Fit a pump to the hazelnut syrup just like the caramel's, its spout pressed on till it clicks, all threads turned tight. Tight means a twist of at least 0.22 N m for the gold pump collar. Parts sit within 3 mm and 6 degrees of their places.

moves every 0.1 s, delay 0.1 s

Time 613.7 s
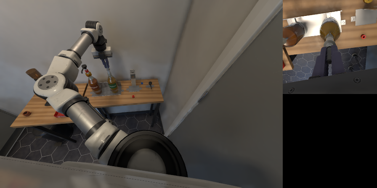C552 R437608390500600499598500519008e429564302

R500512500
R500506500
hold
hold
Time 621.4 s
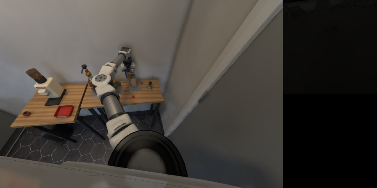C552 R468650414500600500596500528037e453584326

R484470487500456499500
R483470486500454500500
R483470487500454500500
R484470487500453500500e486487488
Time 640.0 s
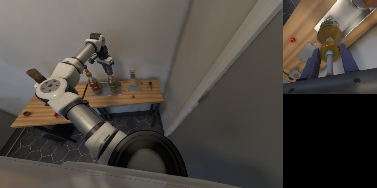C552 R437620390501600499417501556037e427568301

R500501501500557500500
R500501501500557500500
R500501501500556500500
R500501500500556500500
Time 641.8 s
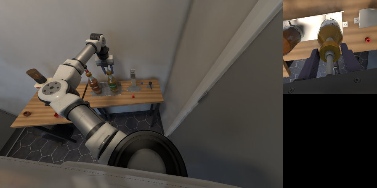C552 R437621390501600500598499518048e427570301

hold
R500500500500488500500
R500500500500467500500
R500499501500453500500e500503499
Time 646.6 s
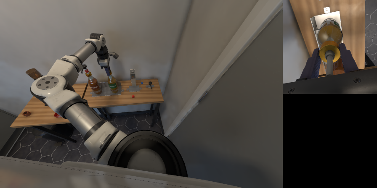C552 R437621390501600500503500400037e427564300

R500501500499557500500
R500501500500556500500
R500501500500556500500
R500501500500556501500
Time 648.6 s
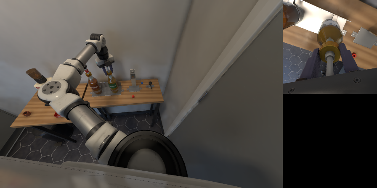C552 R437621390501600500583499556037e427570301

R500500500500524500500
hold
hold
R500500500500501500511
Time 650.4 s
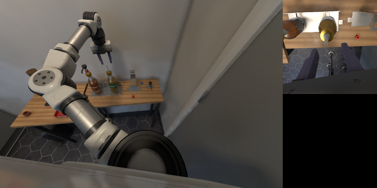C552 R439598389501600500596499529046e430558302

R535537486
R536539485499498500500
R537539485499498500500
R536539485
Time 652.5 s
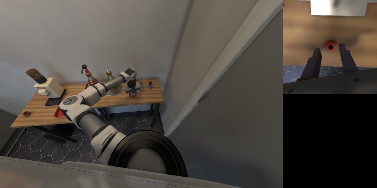C552 R480667373501600500594500535035e427593301

R501515502
R500515501
R500509500
R500503500
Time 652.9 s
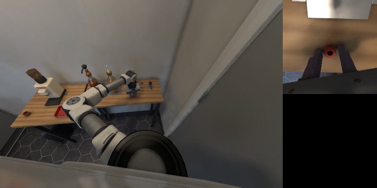C552 R480672374501600500594500535032e429595302

hold
R500500500500500500497
hold
R500500500500500500497
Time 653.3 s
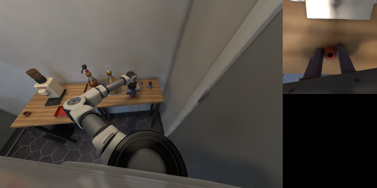C552 R480673374501600500594500535029e429596302

hold
R500500500500500500497
hold
R500500500500500500497
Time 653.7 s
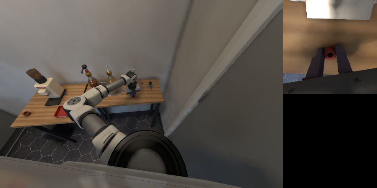C552 R480673374501600500594500535023e429596302

hold
R500500500500500500497
hold
R500500500500500500497
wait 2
R500488500
R501475500
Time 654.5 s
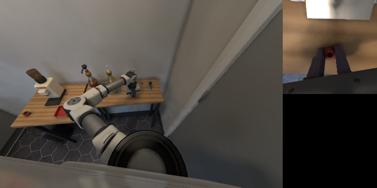C552 R480673374501600500594500535020e429596302

R501460500
R500451500
R498446501500499500500e496477498
R495446502
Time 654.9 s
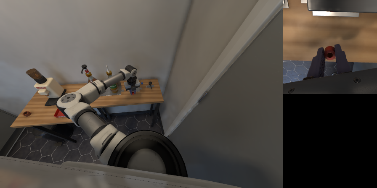C552 R480660374500600500594500535020e427587302

R489448504500498500500
R482449508500496500500
R474454511499495500500
R467458513499494500500
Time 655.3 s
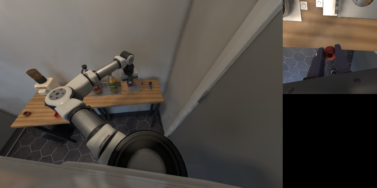C552 R477638375500600500593500537020e426577300

R463462514500494500500
R461464515500493500500
R461464516500493500500
R461464516500493500500
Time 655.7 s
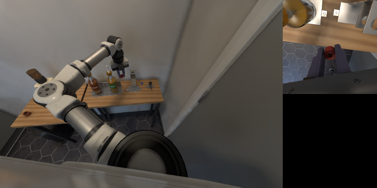C552 R460618381501600500588500547020e426568299

R461464515501493500500
R463465514501494500500
R469471512500495501500
R477479510500496501500
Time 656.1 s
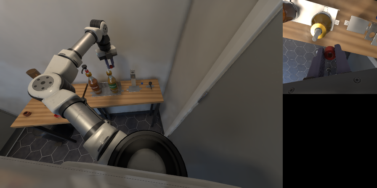C552 R443603387501600500583499555020e428561300

R487489506
hold
hold
hold
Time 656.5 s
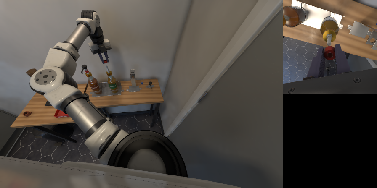C552 R437597390501600500581500558020e431558303

hold
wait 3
R499502500502499502500
R498504500504500503500
R499510500504500502500
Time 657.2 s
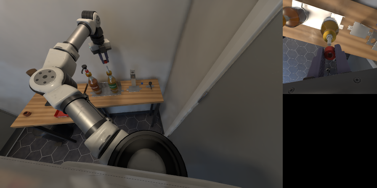C552 R437598390499600501581500558020e430558302

R499517500502500501500
R499522500
R500522500
R500522500
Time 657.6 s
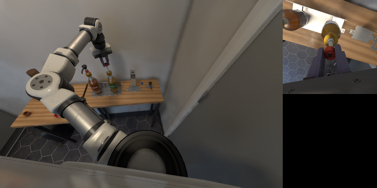C552 R436603390497600504581500558020e427561300

R500522500500500500497
R500519499
R500514499
R500507499
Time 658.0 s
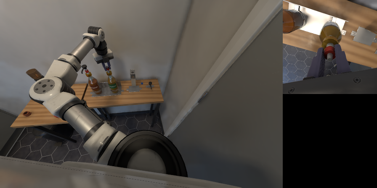C552 R436612390497600505581500558020e426565299

hold
hold
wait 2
R500500500499500500518
hold
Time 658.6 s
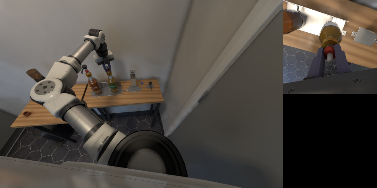C552 R436615390497600505581500558020e426566299

hold
hold
hold
hold
R500493500
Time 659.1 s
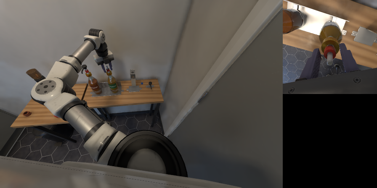C552 R436615390497600504581500558038e426566299

R500479500
R501465500
R502455500
R510461501500500500510
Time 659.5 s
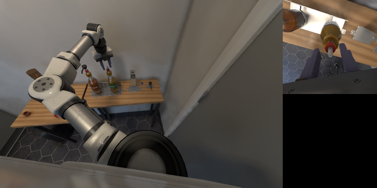C552 R436607390497600504581500558038e427562300

R524478504
R536498507501499500500
R543513508
R546522508500499499500
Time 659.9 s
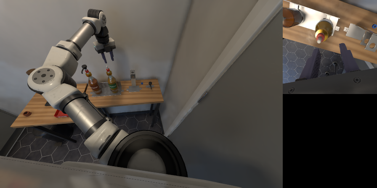C552 R443596391497600504581500559038e431557303

R547524508
R547524509500499499500
R547523509
R547523508501499499500
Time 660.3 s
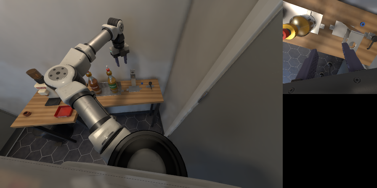C552 R465606395498600504580499560048e436561310

R547523508
R547523508500499499500
R547523509
R546523509501499499500e522515519
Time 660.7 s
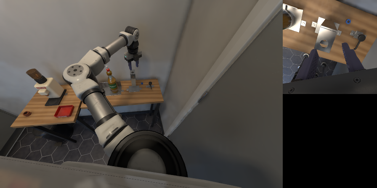C552 R485616399499600505579498561048e443565318

R546522508
R546523508
R545524508500499499500
R538530507
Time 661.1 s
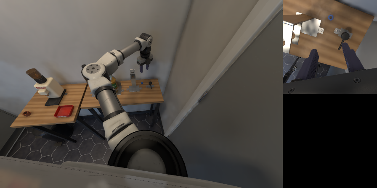C552 R505625403499600505579497562048e454570326

R527538505
R515546503501500500500
R505550502
R500546501
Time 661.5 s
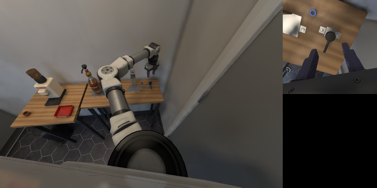C552 R517641405500600505578497563048e462578332

R500537500
R500524500
R500510500
hold
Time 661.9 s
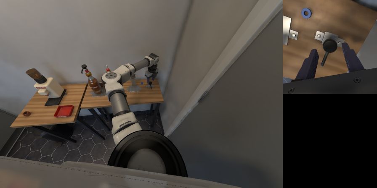C552 R518657405500600506578497563048e463586332

hold
R499500500
hold
R500501500500500500494
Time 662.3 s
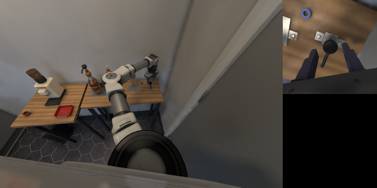C552 R518658405500600506578496563048e463586332

R501506500
R501513501
R501516501
R500514501
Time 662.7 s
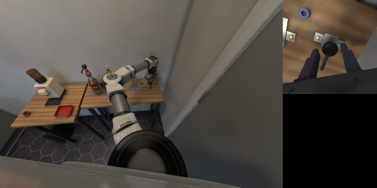C552 R518661406500600506578496563042e464588332

R500508500
hold
hold
R500500500500500500460
R500500500500500500460
R500500500500500500460
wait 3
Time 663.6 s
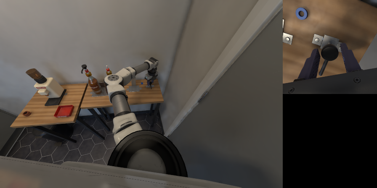C552 R518664406500600506578496563042e464589332

hold
R500500500500500500462
hold
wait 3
R500491500
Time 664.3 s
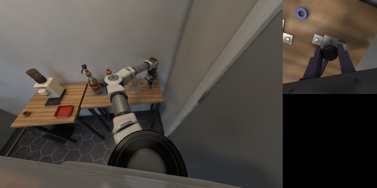C552 R518664406500600506578496563030e464589332

R500482500
R500471500
R500463499
R500454500
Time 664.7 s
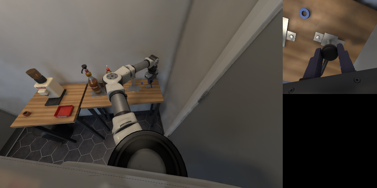C552 R518657406500600506578496562029e463586332

R499448499
R492448498
R482454496e487481493
R468464494499500500500
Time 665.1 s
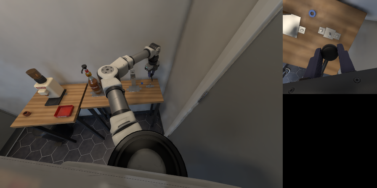C552 R517637405500600506578496562029e461575331

R457473492
R451477492499500500500
R450478491
R450479491498500500500
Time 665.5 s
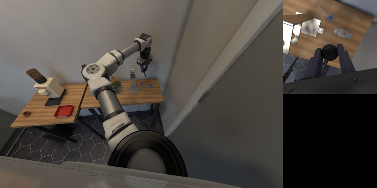C552 R500623402500600505578497562029e450570324

R450479490
R450479491
R449478491499500501500
R450479491
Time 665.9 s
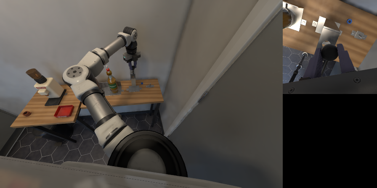C552 R478614398500600504578497562029e440565315

R450479491
R450478491499500500500
R450478491
R451480491
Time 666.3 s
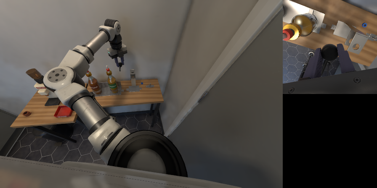C552 R457605394500600503578498562029e433561307

R455482492499499501500
R467492494
R480502496
R491505499
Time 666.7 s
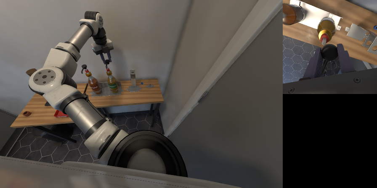C552 R439598390500600502578499563029e430558302

hold
hold
hold
hold
R500505500500501500500
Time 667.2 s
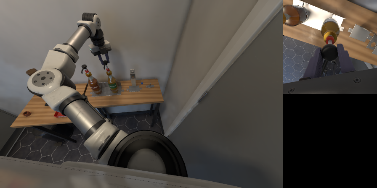C552 R436599390499600502578500563029e429559301

R500509500
R500511500
R500510500
R500509500
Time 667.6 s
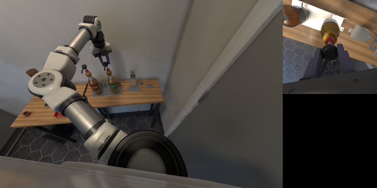C552 R436602390499600501578500562029e429560301

R500508500
R499505500
hold
hold
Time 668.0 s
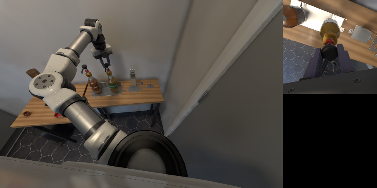C552 R436605390499600502578499562029e428561301

R500506500
R500509500
R500511500
R499513500
R499516500
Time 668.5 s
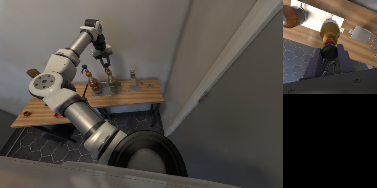C552 R436605390499600502578499562029e428562301

R499518500
hold
hold
R499512500
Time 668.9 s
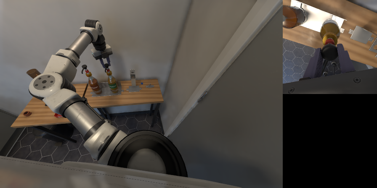C552 R436605391499600503578499562029e428562301

R499506500
R500502500
R500499500
R500498500
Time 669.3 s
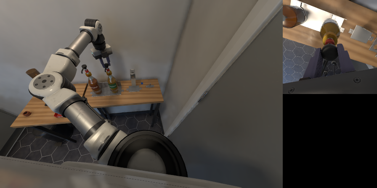C552 R436605390499600502578499562029e428561301

hold
hold
R500498500500500500525
hold
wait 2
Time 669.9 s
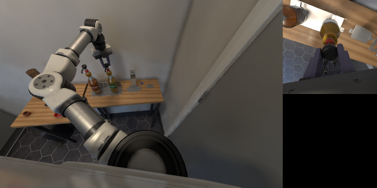C552 R437605390499600502578499562031e428561301

hold
hold
R500495500
R500484500
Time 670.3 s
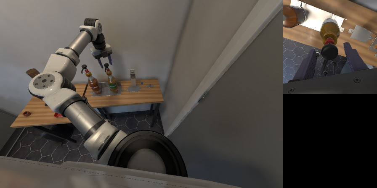C552 R436604390499600502578499562054e428561301

R500474495
R501471488
R502474478
R503478469
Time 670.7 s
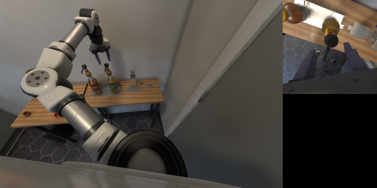C552 R437594386499600502578500562054e429556299

R503482466
R503486470
R502491480
R501496491
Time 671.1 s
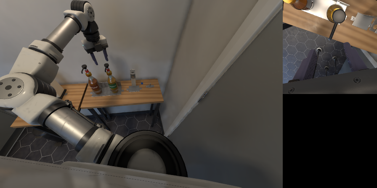C552 R438587375499600502578499562054e424552288

hold
R500501501499500500500
hold
R500500500
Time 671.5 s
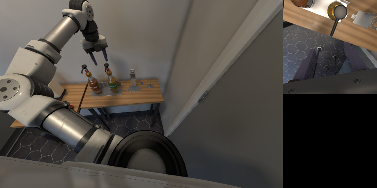C552 R438586372499600502578500562054e423552287

hold
hold
hold
hold
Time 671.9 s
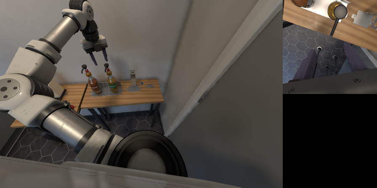C552 R438586372499600501578500562054e423552287

hold
hold
hold
hold
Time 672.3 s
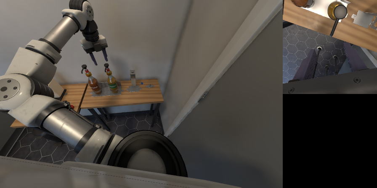C552 R438586372499600501578500562054e423552287

done
